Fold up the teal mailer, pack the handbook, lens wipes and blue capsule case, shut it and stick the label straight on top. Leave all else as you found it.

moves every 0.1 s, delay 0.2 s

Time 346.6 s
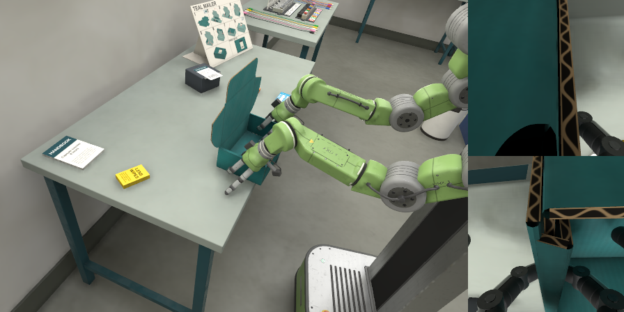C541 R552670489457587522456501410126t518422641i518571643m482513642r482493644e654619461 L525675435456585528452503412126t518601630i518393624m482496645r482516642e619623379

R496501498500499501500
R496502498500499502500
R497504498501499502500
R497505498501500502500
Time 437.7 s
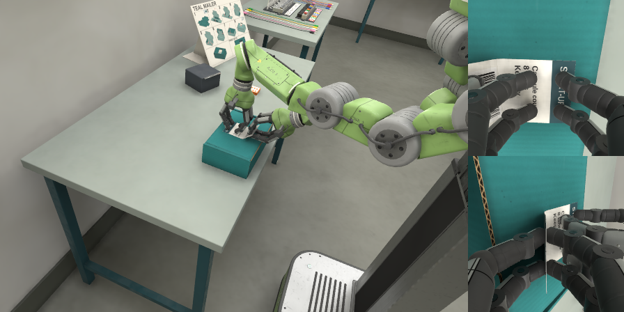C541 R537654461428563530442422525000t518495646i518506646m482505646r482494646e659621446 L521655468498600501408498539017t519516647i518483646m482484646r482516647e571591408

hold
hold
R501498499t500505498i500493497m500493497r500506498 L501512498
R501497499t500499500i500499500m500499500r500501500
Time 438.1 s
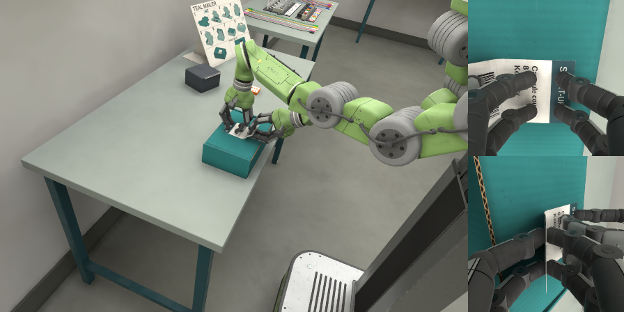C541 R538654461428563530442422525000t518495646i518506646m482505646r482494646e659621446 L521655468498600501408497539017t519516647i518483646m482484646r482516647e571591408

R501496499i500501500m500501500r500499500 Li500502501
Rt500499500i500502500m500502500r500498500
R501497499t500499499i500503500m500503500r500498499 Lm500501501
R501497499t500498499i500504500m500503500r500498499 Lt499501500
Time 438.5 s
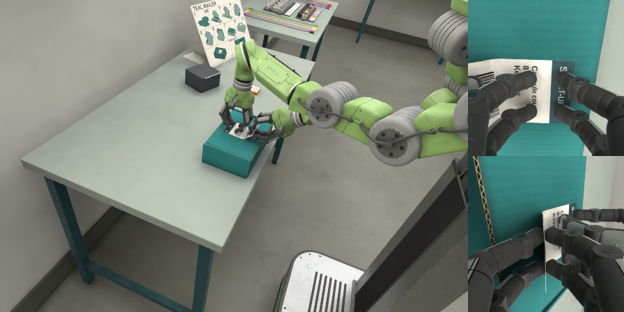C541 R538653461428563530442422525000t518492647i518506646m482506647r482492647e659621446 L521655468498600501408497539017t519516647i518483646m482484646r482516647e571591408

Rt500494499i500507500m500508500r500494499
R503498498t500494499i500508500r500493499
R504498498t500495499i500508501m500507500r500494499
R507498497t501497499i500509502m500507501 Lt501500500i500503501m500501501
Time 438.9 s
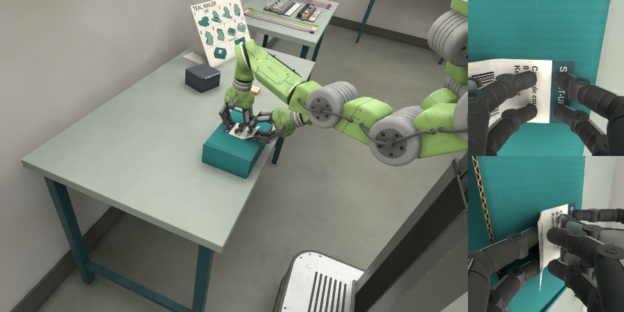C541 R538653461428563530442422525006t518487647i518509646m482509646r482487647e659621446 L521655468498600501408498539017t518516646i518483646m482484646r482516647e571590408

R509498495500500499500i500508502m500507501r500495499
R512498494499500498500i500507501m500506501
R513499494499500497500i500501500m500501500r500500498 Lt500499500
R514499494499500497500t500505498i500491497m500492497r500508496 Li500503501m500502501
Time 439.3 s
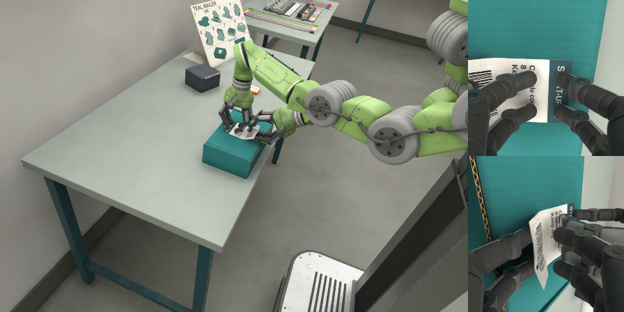C541 R538653461428563530442422524018t519482646i518516647m482516646r482483647e660621446 L521655469499600500408499539017t518516646i518483646m482483647r482516647e570590409

R514499494499500497500t499509497i500484495m500485495r500514494 L500511496
R514498495499501497500t499510497i500484494m500485494r500515493 Lt500501500i500503501
R513497495499501497500i500490496m500490496 L500512496m500503501
R511497495499501497500t500494503i500511504m500511504r500493501
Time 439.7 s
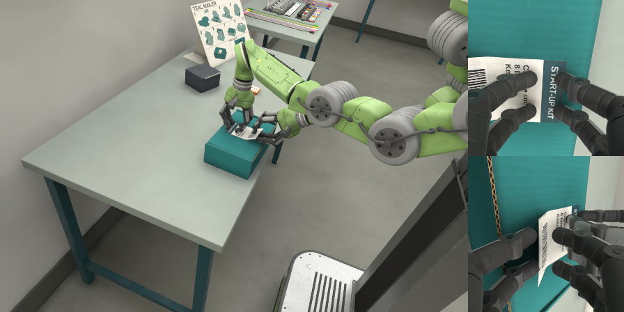C541 R542653459430565529440424525008t519486644i518511645m482511644r482487647e663620446 L521655469498600501408498539016t518515646i518484647m482483647r482516646e571590408

R508497496i500514506m500515506r500492501
Ri500512504m500512505r500492500
Ri500504501m500504501r500497499 Lm500502500
Rr500501500 Li500499501
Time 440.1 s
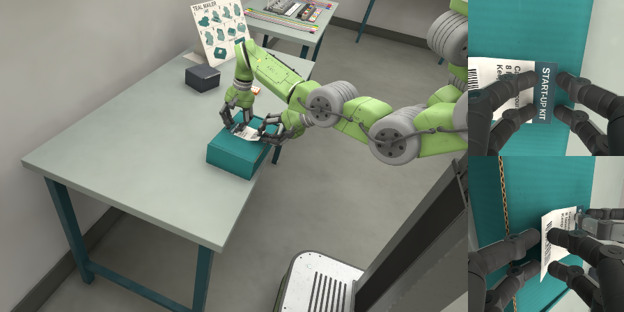C541 R546652458432568528438426526010t518486646i518512646m482512645r482486647e665619447 L521655469498600501408498539015t518516646i518486647m482484647r482516647e571590408

Li500498501m500499500
L498513497i500497502m500499501
R498501500 Li500497502m500499501
R497502500 Li500497502m500499501
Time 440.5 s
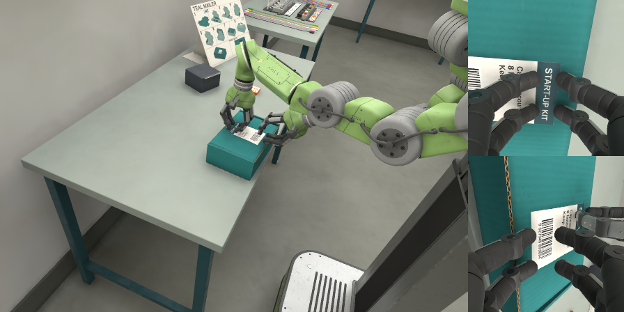C541 R547652457432568528438426526016t518484646i518516647m482516646r482483647e665619447 L522655469498600501408498539013t518516646i518487646m482486646r482516647e571591408

R496503500 L499513496
Li500496502
hold
R498500500 Li500496502
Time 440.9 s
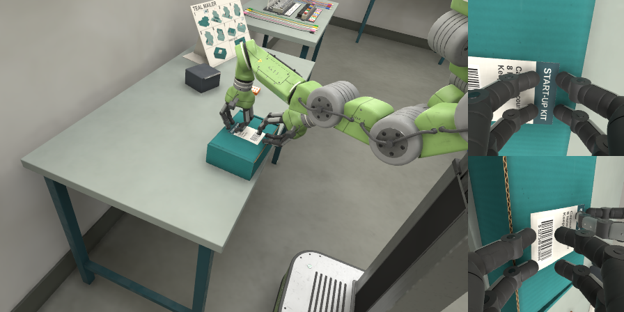C541 R546652457432568528438426526016t518484646i518516647m482516646r482484647e664619447 L521655469498600501408498539014t518516646i518486646m482485646r482516647e571590408

Li500495503m500499502
R505497505500501499500 L499508496
R519492514499503499500 L499500496
R529489524499504498500 L504495491499501500500i500494503
R531489532499504497500 L515496481500503499500m500499501
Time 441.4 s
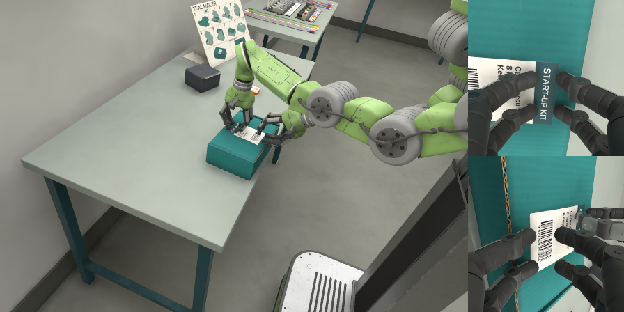C541 R547652458433568529437427527016t518484646i518516647m482516646r482484647e665619447 L521655469498600501408498539015t518516646i518486646m482484646r482516647e571590408

R527491536499502496500 L520500478500504499500i500501499m500500499
R523495539498501495500 L513511485500503500500i500503498
R516498534498501496500 L504515494i500503498
R507500520
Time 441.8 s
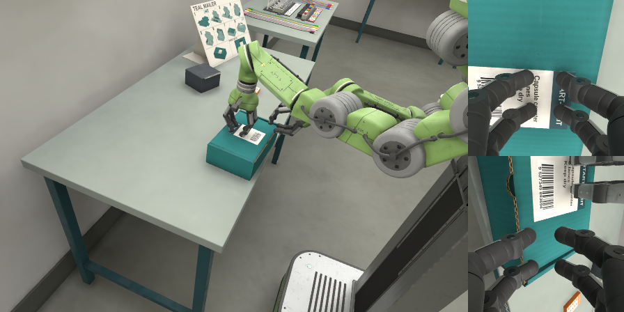C541 R558648471437571530436430531016t518484646i518516647m482516646r482484647e674615443 L525654464499600501409499542019t518516646i518481649m482483648r482516647e575595403

L499507498i500502500
L499497498t500498500i500504499m500504499r500497499
L507491495t500494498i500509497m500509497r500491497
L523490488501499502500t500491497i500514495m500515495r500486495
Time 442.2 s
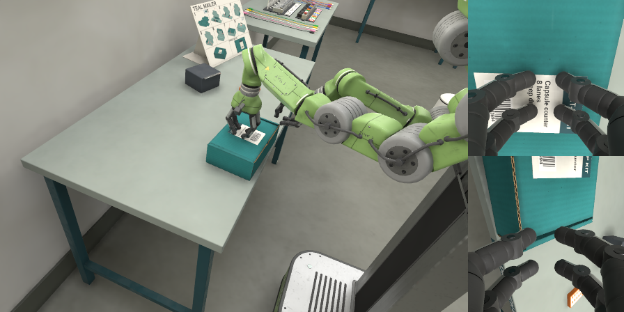C541 R563648480439574529434433533016t518484646i518516647m482516646r482484647e673614439 L527655463498600501410498544018t518516646i518482646m482484646r482516646e576597402

R502498498501500500500 L531500484t500502501i500497501m500496501r500503501
L521514488501500502500i500493503r500508503
L507518496t500506502
L500513499
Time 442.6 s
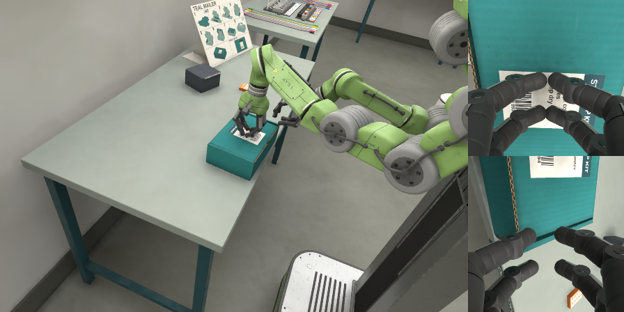C541 R562648480440574529433433533016t518484646i518516647m482516646r482484647e673614439 L533653459497600502410496543002t518510644i518492643m482493644r482508644e582600397

L500506500
L500495500t500503501i500496502m500496502r500503501
R499501500 L501489503
L505489510
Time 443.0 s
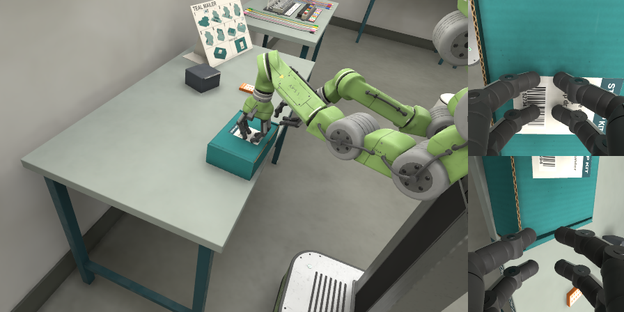C541 R563648480440574529433433532016t518484646i518516647m482516646r482484647e673614439 L535656458495600502410495543011t518514646i518487645m482487645r482514646e583602396

L508500512i500499500m500499500
L506514507t500499500i500501500m500501500
L502518502r500499500
L501512499
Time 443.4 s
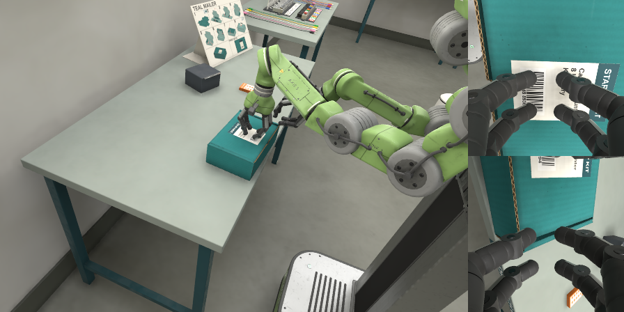C541 R562648480440574529433433533016t518484646i518516647m482516646r482484647e673614439 L537654462496600502410496543018t518517647i518483647m482483647r482516647e583600398

L500507499
L499496499
L499490499
L500490499500500500500m500499500
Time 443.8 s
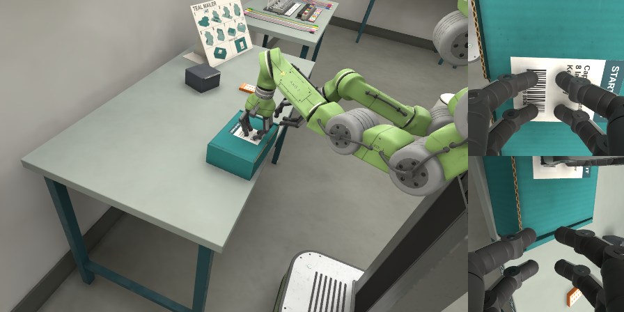C541 R563648479440574529433433532016t518484646i518516647m482516646r482484647e673614439 L537655462496600502410495543016t518516647i518485646m482485646r482516647e583601398

L502495498
hold
hold
hold
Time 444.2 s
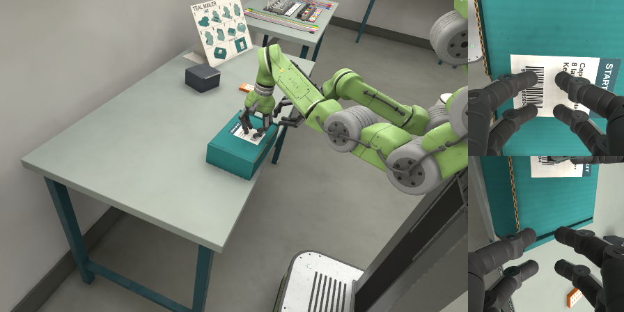C541 R562648480440574529433433533016t518484646i518516647m482516646r482484647e673614439 L537653462497600502410496543016t518516647i518484647m482484647r482516646e583600399

hold
R501499499 L499500499
R502498498 L499500498
hold
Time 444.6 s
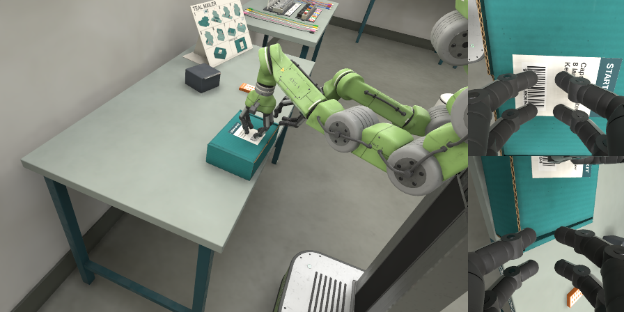C541 R562648480440574529433433533016t518484646i518516647m482516646r482484647e673614439 L537653462496600502410496543016t518516647i518484647m482484647r482516646e583600399

hold
R501500499
Rt500499500i500501500m500501500r500498500 L500499499t500501500i500499500r500501500
Rt500493500i500507500m500507500r500493500 L496486490t500507500i500494500m500494500r500507500
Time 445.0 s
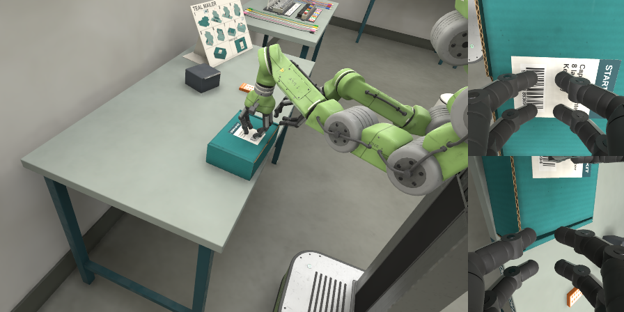C541 R563648480440574529433433533016t518484646i518516647m482516646r482484647e673614439 L537653462496600502410496543016t518516647i518484647m482484647r482516646e583600398

Rt500488500i500512500m500512500r500487500 L490469478500500499500t500512500i500488500m500488500r500512500
Rt500484500i500516500m500516500r500484500 L484465465t500516500i500484500m500484500r500516500
Rt500485500i500516500m500516500r500484500 L480473456t500516500i500483500m500483500r500517500
L478482451
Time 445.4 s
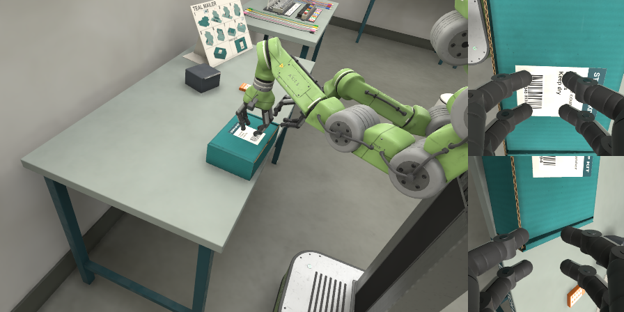C541 R563648480440574529433433533034t518474646i518524647m482525646r482475647e673614439 L534645457497600502410496543033t518525647i518476647m482476647r482524647e583598396

L476487449499500499500t500505500
L476490448
L476490448
L476490448
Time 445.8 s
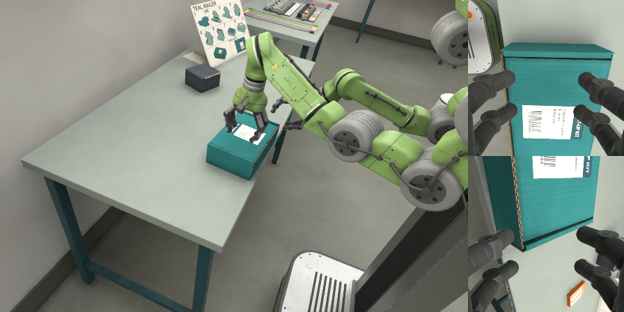C541 R563648480440574529433433533059t518462646i518537647m482537646r482463647e673614439 L524638437498600502410497543059t518538647i518462647m482462647r482538647e581596387

L477490449
L484493463
L493497483
hold
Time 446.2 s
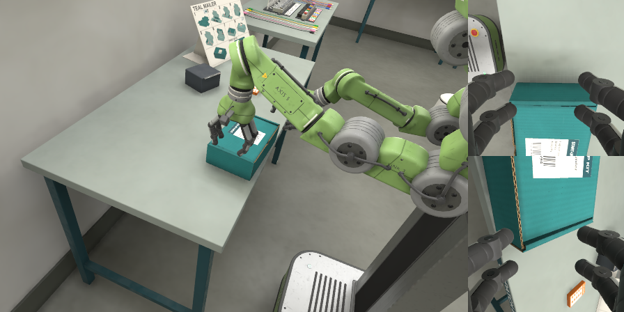C541 R563648480440574529433433533059t518462646i518538647m482538646r482462647e673614439 L514634416498600502410497543060t518538647i518462647m482462647r482538646e578595377

L501500501499500500500
hold
hold
hold
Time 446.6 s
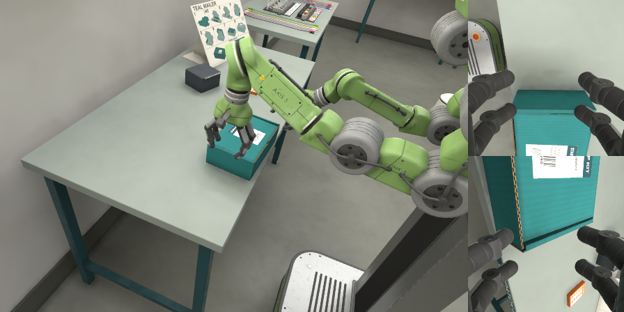C541 R563648480440574529433433533059t518462646i518538647m482538646r482462647e673614439 L513634414498600501410498543060t518538647i518462647m482462647r482538646e578595376

hold
R501499499 L501499500
R502499499 L502499500
hold
R501499500
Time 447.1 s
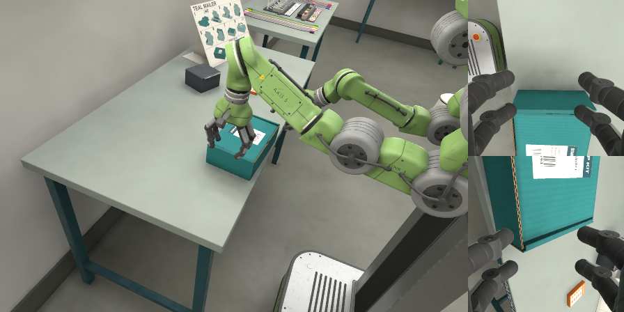C541 R563648480440574529433433533059t518462646i518538647m482538646r482462647e673614439 L513634414498600501410498543060t518538647i518462647m482462647r482538646e578595376

L501499499
hold
B498500500
B488500500
B472500500
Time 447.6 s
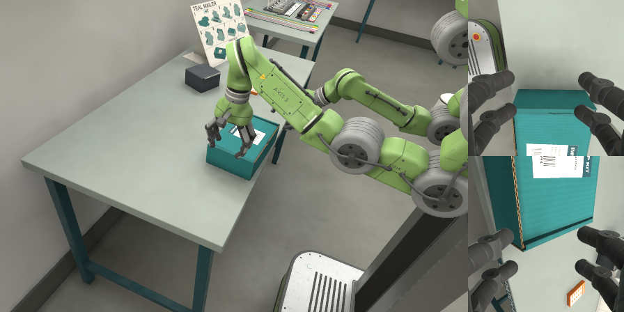C541 R563648480440574529433433533059t518462646i518538647m482538646r482462647e673614439 L513634414498600501410498543060t518538647i518462647m482462647r482538646e578595376

B457500500
B448500500
B446500500
B452500500
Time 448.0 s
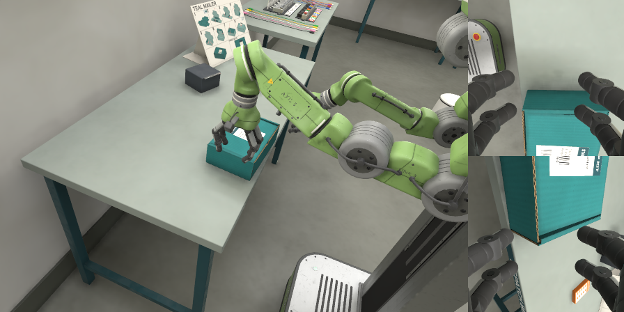C541 R570649477440575529433434533059t518462646i518538647m482538646r482462647e683614435 L521635411499600501410499543060t518538647i518462647m482462647r482538646e587595372

B466500500
B484500500
hold
hold
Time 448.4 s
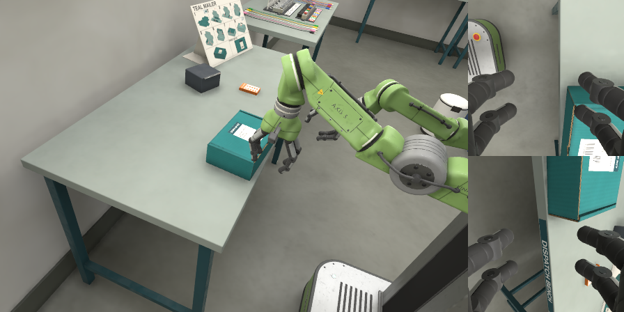C541 R592647468439574530434432532059t518462646i518538647m482538646r482462647e701614428 L543632402497600501410497543060t518538647i518462647m482462647r482538646e605595365

hold
hold
hold
hold
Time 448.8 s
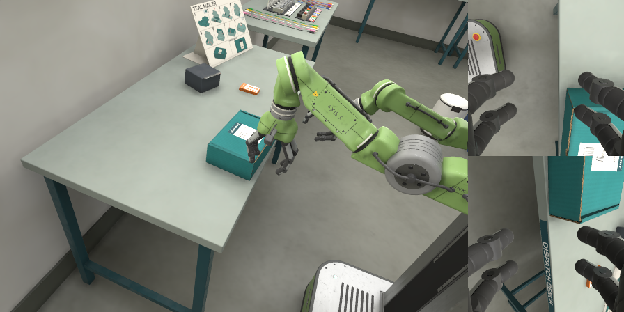C541 R589648469440575529433433533059t518462646i518538647m482538646r482462647e701614428 L540634403499600501410498543060t518538647i518462647m482462647r482538646e606595365

hold
hold
hold
hold
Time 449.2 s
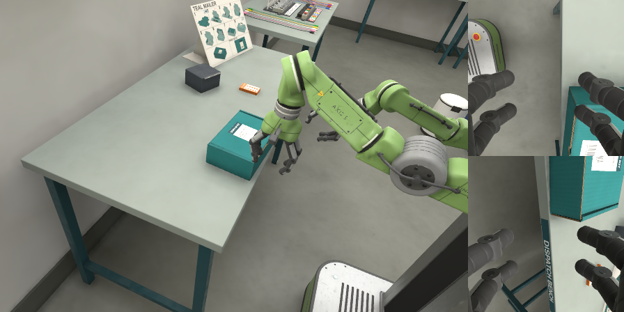C541 R592648468440574529433433532059t518462646i518538647m482538646r482462647e702614428 L542633403498600501410498543060t518538647i518462647m482462647r482538646e606595365

hold
hold
hold
hold
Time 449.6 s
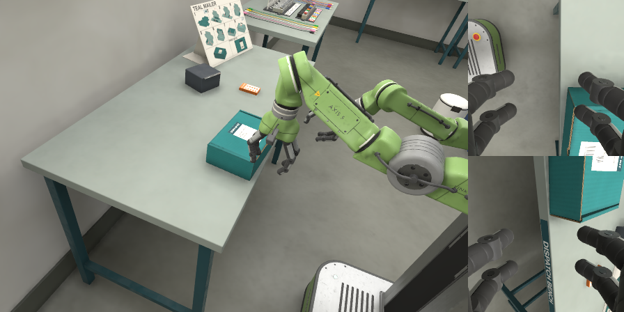C541 R591648469440574529433433533059t518462646i518538647m482538646r482462647e701614428 L541634403498600501410498543060t518538647i518462647m482462647r482538646e606595365

hold
hold
hold
hold
